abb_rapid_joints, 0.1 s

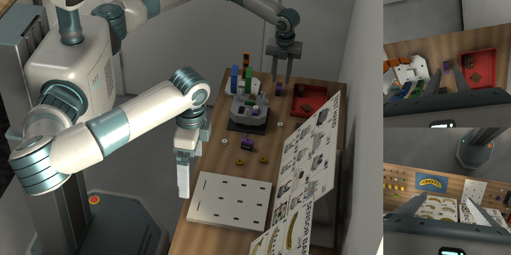R joints 147 56 -122 108 -57 98 -134, 484 -360 414, 0 0 -100, 0 100 0, 128. L joints 91 59 -102 84 91 -79 -67, 639 483 71, 0 0 -100, 100 -2 0, 38. Torso joints 642. Base. Camera 702 -1270 1435, -17 71 -68, 98 22 -1
T_ROB_R: MoveAbsJ [147.0,55.7,-122.0,107.8,-56.8,98.0,-134.4], vmax, fine, tool0;
T_ROB_R: g_MoveTo 128.0;
T_ROB_L: MoveAbsJ [90.7,58.8,-101.6,83.5,91.4,-78.8,-66.5], vmax, fine, tool0;
T_ROB_L: g_MoveTo 38.1;
Set_torso [642.1];
Set_base [0.0,0.0,0.0];

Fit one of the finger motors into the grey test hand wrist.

T_ROB_L: MoveAbsJ [90.6,59.1,-101.6,84.1,91.2,-78.7,-66.7], vmax, fine, tool0;
